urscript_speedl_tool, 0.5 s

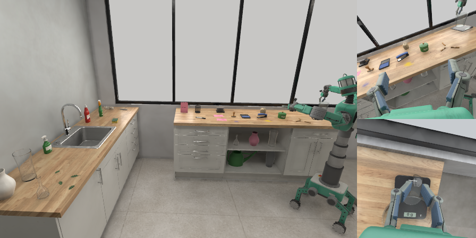R 2030 789 2836, 1 96 29, 100 1 -9, 23. L 1201 665 2137, 24 32 92, 96 4 -27, 116. Base. Camera 1874, 0 35 94, 100 -1 0

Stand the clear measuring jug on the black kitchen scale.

speedl(in_tool([-0.008, 0.003, 0.030, 0.00, 0.00, 0.00]), a=5) # right
rq_move(145) # right
speedl(in_tool([0.000, 0.000, 0.000, 0.00, 0.00, 0.00]), a=5) # left
rq_move(0) # left
set_base([0.000, 0.000, 0.000])
